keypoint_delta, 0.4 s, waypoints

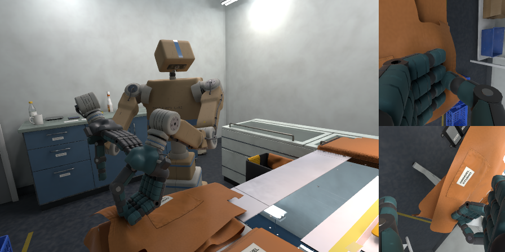R -274 281 707, 47 82 -33, 82 -54 -17, 156, tips 0 -96 181, 43 93 184, 14 93 184, -14 93 184, -43 93 184. L -183 330 492, -39 81 -44, -72 -56 -40, 0, tips 0 12 178, 43 -4 183, 14 -4 183, -14 -4 183, -43 -4 183. Camera 1202, -1 21 98, 100 5 0

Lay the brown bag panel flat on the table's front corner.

R502500499500500501500500501t500500500i500500500m500500500r500500500l500500500 L501505493495499502495500502t500485493i500508497m500508496r500508497l500508496
